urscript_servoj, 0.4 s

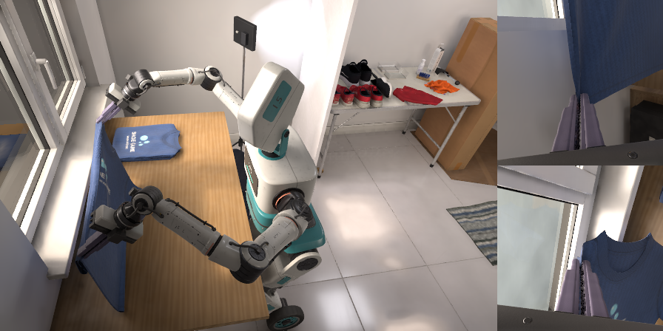R joints 133 44 -118 74 -85 58 -61, 694 -337 1137, 76 0 -65, -65 -1 -76, 4. L joints 118 43 -91 78 77 -72 -53, 687 288 1136, 75 1 -66, -66 0 -75, 3. Torso joints 256. Base. Camera 402 874 1951, -20 -71 -68, -97 23 5
servoj([2.3209, 0.7738, -2.0555, 1.2879, -1.4781, 1.0106, -1.0730]) # right
rq_move(247) # right
servoj([2.0561, 0.7556, -1.5909, 1.3613, 1.3499, -1.2592, -0.9220]) # left
rq_move(248) # left
set_torso([0.256])
set_base([0.000, 0.000, 0.0000])

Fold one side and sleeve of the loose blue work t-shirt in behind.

servoj([2.3286, 0.7718, -2.0399, 1.2755, -1.5250, 0.9507, -1.0570]) # right
rq_move(253) # right
servoj([2.0629, 0.7555, -1.5726, 1.3592, 1.2895, -1.2039, -0.9104]) # left
rq_move(254) # left
set_base([0.000, 0.000, 0.0001])
